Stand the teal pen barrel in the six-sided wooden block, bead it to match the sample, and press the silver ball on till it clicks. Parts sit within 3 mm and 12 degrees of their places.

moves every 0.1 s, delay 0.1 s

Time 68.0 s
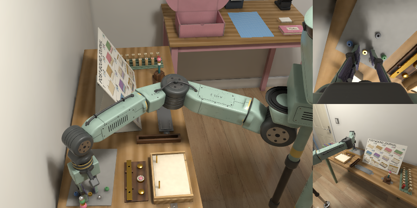C540 R444733412500600500583500556027e514672468

hold
R500500500500500500483
hold
hold
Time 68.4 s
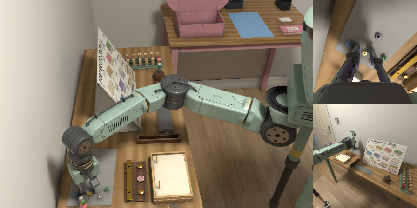C540 R444734412500600500583500556024e514672469

hold
hold
R500500500500500500497
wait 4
R500487500e502492500
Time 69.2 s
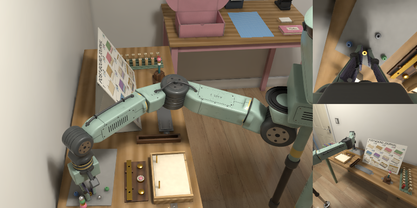C540 R444734412500600500583500556012e514672469

R501473502e503485500
R506462513e508480511
R513461526e514478525
R522470541500499500500e521480541
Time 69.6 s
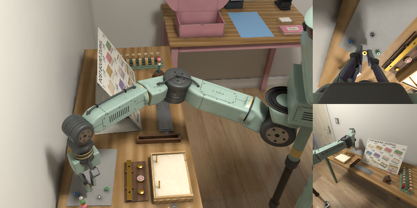C540 R445722416500600500583500556012e516667470

R529482550e528486551
R533490554500499499500e533490553
R535490555500499499500e537491551
R536490554500499499500e539493547
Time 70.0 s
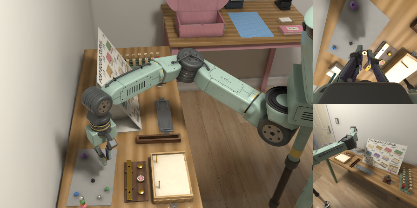C540 R460713440499600500582501557012e532659496

R535490554500499499500e541493542
R533490555500499499500e543494538
R532490557500499499500e544497535
R530490558e544499531
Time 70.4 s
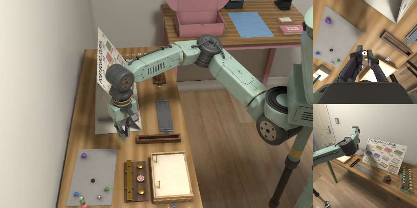C540 R475709464499600500581501559012e551656513

R527490558500499499500e542501526
R524490561e541501522
R522490562500499499500e538501518
R518489562e534501514
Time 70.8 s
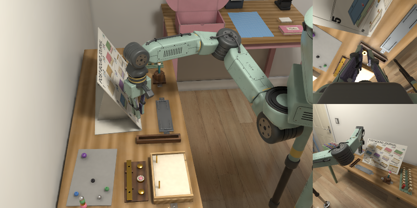C540 R484705486499600500580501559012e565656521

R516489563501499499500e529502511
R512490562e522502507
R509490563500499500500e517501505
R507490563500499500500e511501503
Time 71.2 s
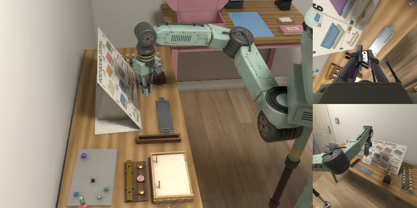C540 R491700512500600500580500561012e577657526

R506489564501499500500e505499501
R505490564501499500500e499499500
R504490563501499500500e494498498
R504490563e488498496
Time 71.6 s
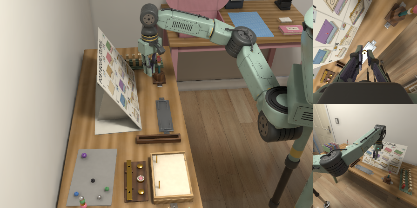C540 R494695540500600499578501562012e580658527

R505490562501499500500e482498494
R506493556e480499494
R507496547e481500493
R507499537e484500494
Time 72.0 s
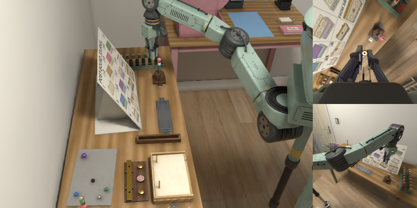C540 R497692568500600498578501563012e571657524

R507501530
R507503526
R506504523
R503502514
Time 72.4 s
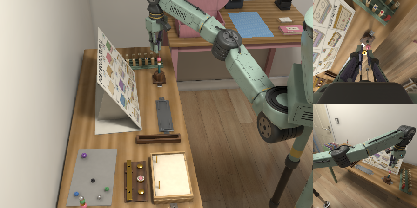C540 R501693578500600499578501563012e566658522

hold
hold
R500500500
hold
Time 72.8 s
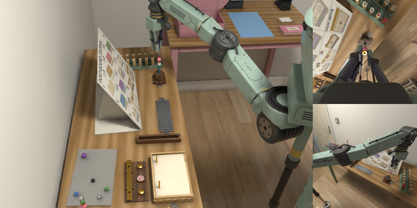C540 R501693581500600500578500563012e563658521

hold
hold
R503500496
R507501492
R508503494
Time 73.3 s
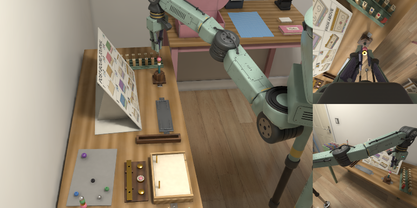C540 R501693580500600500578500563012e565658522

R503505498
R500506499
R500506500
R500504500
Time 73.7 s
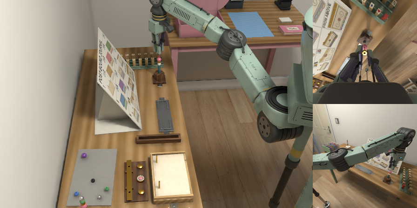C540 R503695578500600500578500563012e572660525

hold
R500500500
hold
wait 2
R500507500
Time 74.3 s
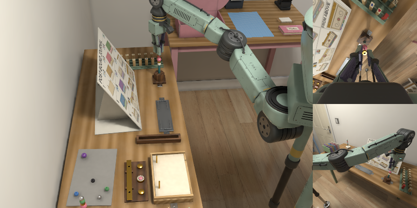C540 R503696578500600500578500563012e572660525

R501514499
R501516499
R500512499500499500510
R500507500
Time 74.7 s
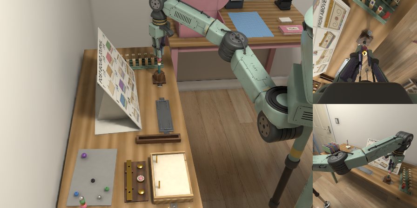C540 R504701578500600500578500563012e574663527

R500502500500500500500
hold
hold
hold
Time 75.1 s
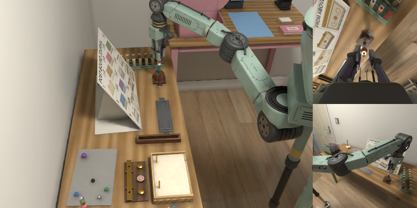C540 R504702578500600500578500563022e574663527

R500487500e495491496
R500474497500500500505e493484493
R497472483e502484495
R493479466e512488500
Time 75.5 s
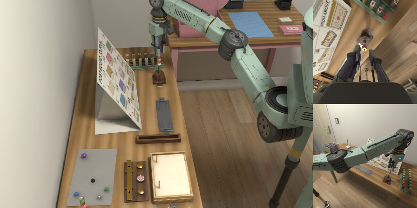C540 R503694575500600500578500563027e574658525

R490492451e521494504
R490503442e521500506
R490510436e518502505
R491511436e511502503
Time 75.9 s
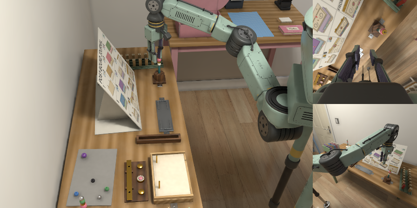C540 R499693555500600501577499563027e580657526

R490510434e505502502
R490510434e499500500
R489510436e493501499
R487510435e487501497
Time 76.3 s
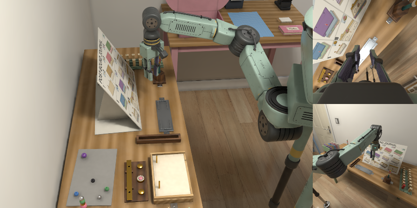C540 R495697528500600501578499563027e583657527

R486510436e482499495
R485510437e477499493
R484510437e472499491
R482510438e467499488
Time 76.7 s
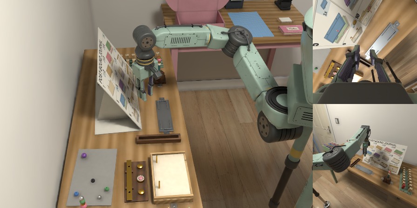C540 R489701500500600501578499563027e576656525

R480510438e464499485
R479510438e462499482
R479510440e461500479
R477510440e459500474
